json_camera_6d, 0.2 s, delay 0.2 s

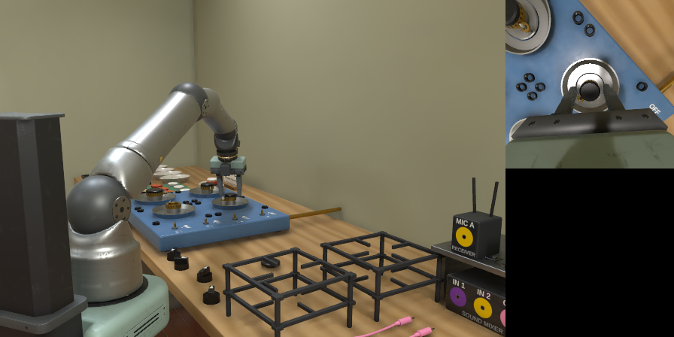R -75 78 1610, 5 92 38, 98 3 -21, 51. Base. Camera 1307, -1 -99 -17
{"arm": {"position": [-0.075, 0.078, 1.610], "rotation": [0.206, -0.382, 0.901, 0.977, 0.031, -0.211], "gripper": 0.051}, "base": [0.000, 0.000, 0.000]}

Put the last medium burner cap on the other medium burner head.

{"arm": {"position": [-0.069, 0.066, 1.588], "rotation": [0.207, -0.369, 0.906, 0.977, 0.029, -0.211], "gripper": 0.051}, "base": [0.000, 0.000, 0.000]}
